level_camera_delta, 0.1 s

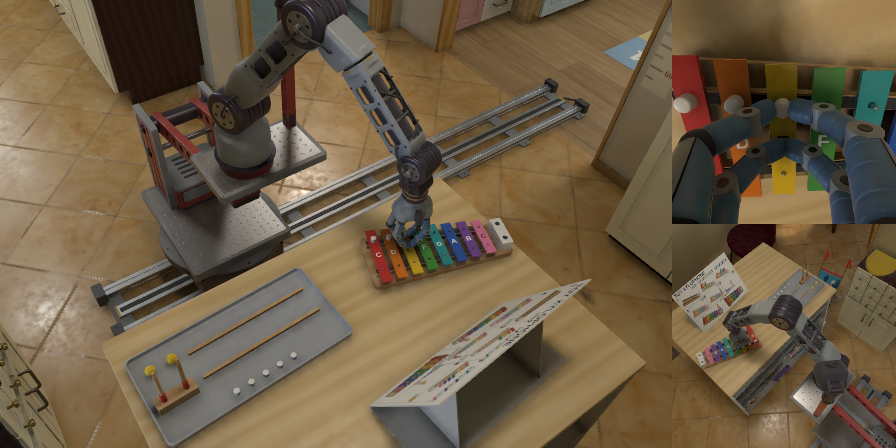R 204 1143 973, 1 100 0, 97 -1 24, 7, tips 18 -12 146, 18 11 145, -18 5 145, -18 -5 145. Base. Camera 1204, 2 75 66, 100 -2 0

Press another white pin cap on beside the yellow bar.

R500506500500500500493t500520490i500471484m500473482r500528482
